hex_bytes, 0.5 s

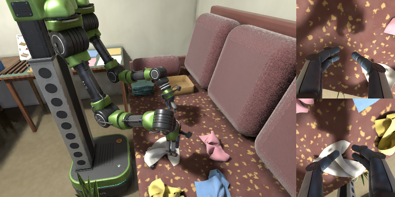R 92 653 557, 11 99 -5, -44 0 -90, 29, tips 0 -24 145, 12 23 146, -12 23 147. L 113 642 857, 23 97 8, 35 -1 -94, 29, tips 0 24 145, 12 -23 146, -12 -23 146. Base. Camera 1454, -3 55 84, 100 5 0

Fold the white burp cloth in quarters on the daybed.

800800800800800800C338008008008008008008008008004ADBE57AF7AF8039FCC47800800800800800800800800800800800800
